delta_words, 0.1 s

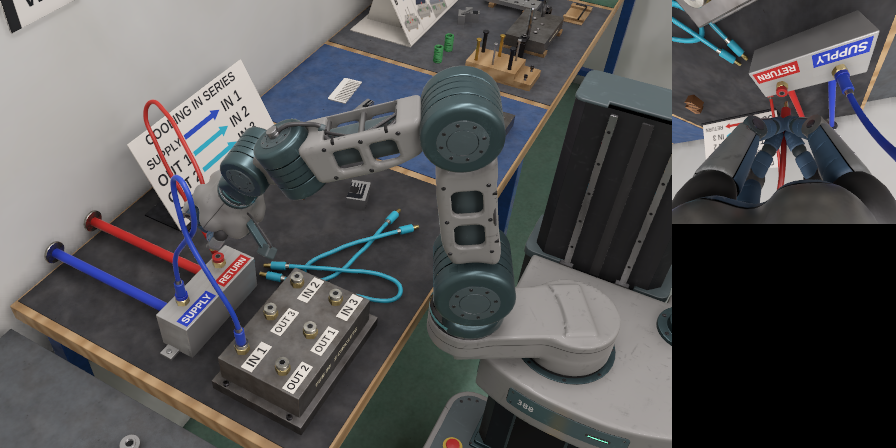R -200 808 850, -35 85 40, -92 -38 0, 2, tips 0 -7 159, 9 0 160, 0 13 156, -13 0 157. Base. Camera 1833, 0 69 73, 100 0 0

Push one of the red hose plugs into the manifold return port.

R up 1 tipaway 0 close 2t500520488i470500480m500480488r522500487 B500500500
